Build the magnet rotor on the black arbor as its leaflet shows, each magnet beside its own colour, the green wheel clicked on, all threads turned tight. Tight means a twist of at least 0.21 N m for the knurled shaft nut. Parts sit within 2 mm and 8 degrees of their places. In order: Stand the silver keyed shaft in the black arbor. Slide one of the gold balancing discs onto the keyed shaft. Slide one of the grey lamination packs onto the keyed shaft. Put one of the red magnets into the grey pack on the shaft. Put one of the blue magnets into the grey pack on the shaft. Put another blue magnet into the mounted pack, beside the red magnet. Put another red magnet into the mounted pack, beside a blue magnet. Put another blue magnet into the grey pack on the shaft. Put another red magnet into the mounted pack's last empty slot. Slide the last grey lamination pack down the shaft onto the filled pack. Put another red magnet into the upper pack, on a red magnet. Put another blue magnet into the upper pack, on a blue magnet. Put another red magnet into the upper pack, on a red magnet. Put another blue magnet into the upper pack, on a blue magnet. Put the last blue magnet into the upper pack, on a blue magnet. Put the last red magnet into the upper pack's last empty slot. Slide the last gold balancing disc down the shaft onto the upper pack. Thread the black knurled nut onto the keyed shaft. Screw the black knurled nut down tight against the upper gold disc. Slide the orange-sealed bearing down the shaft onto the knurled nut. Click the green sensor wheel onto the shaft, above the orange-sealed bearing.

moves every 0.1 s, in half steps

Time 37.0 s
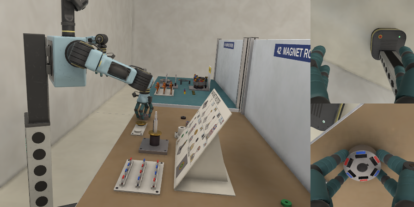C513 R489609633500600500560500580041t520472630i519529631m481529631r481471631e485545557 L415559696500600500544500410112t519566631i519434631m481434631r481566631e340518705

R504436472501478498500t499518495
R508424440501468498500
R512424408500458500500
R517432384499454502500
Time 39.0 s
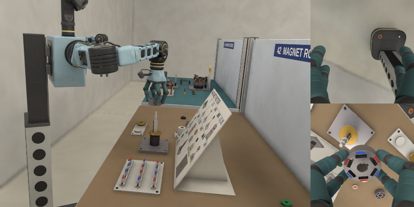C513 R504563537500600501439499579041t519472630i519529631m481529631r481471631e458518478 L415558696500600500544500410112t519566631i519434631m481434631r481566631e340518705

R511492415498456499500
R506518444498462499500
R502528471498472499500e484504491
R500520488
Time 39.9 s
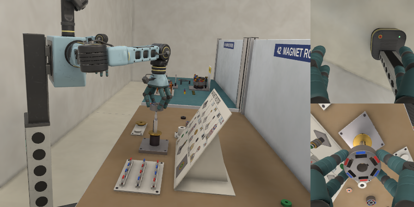C513 R506567527500600500423500564041t519472630i519529631m481529631r481471631e450517474 L415558696500600500544500410112t519566631i519434631m481434631r481566631e340518705

hold
hold
R496496503
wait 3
R497506501
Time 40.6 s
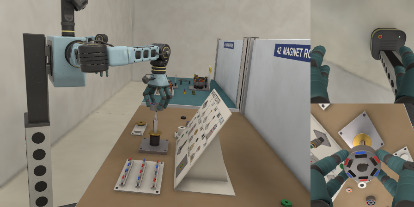C513 R506566527500600500423500564041t519472630i519529631m481529631r481471631e451517474 L415558696500600500544500410112t519566631i519434631m481434631r481566631e340518705

R498514499
R498528499
R498536499
R497542501
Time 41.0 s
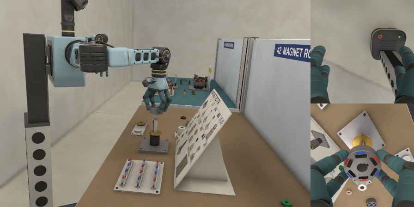C513 R506571527500600500423499564041t519472630i519529631m481529631r481471631e451517474 L415558696500600500544500410112t519566631i519434631m481434631r481566631e340518705

R496542500
R496536500
R496530500
R498536499
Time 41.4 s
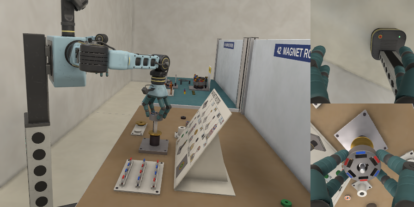C513 R506578528500600500423499564041t519472630i519529631m481529631r481471631e451517475 L415558696500600500544500410112t519566631i519434631m481434631r481566631e340518705

R498548499
R498558499
R497558501
R497546501
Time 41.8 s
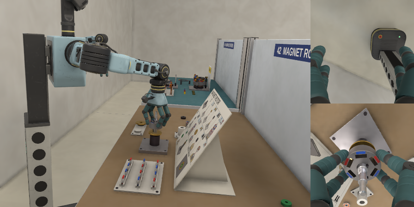C513 R506587527499600500423499564041t519472630i519529631m481529631r481471631e452517475 L415558696500600500544500410112t519566631i519434631m481434631r481566631e340518705

R497530501
hold
hold
R498498499
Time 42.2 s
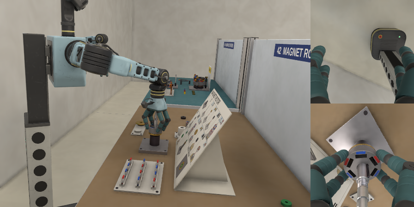C513 R506591527500600500423499564041t519472630i519529631m481529631r481471631e453518475 L415558696500600500544500410112t519566631i519434631m481434631r481566631e340518705

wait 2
R498500499t499509498i501484496m501484496r501516496
Rt500499500i500499500m500499500r500499500
Rt500498500i500502500m500502500r500498500
R497498501t500496500i500504500m500504500r500496500
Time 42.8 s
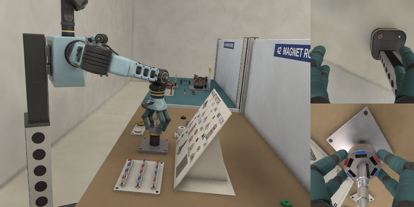C513 R506592527500600500423500564046t519469630i519531631m481531631r481469631e453518475 L415558696500600500544500410112t519566631i519434631m481434631r481566631e340518705

Rt500494500i500506500m500506500r500494500
Rt500493501i500507500m500506500r500493500
Rt499496501i500504500m500504500r500496500
hold
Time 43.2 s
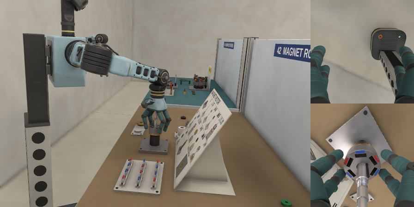C513 R505592528500600500423500564058t519463631i519537631m481537631r481463631e453518475 L415558696500600500544500410112t519566631i519434631m481434631r481566631e340518705

R498490499
R498476499
R498470499
hold
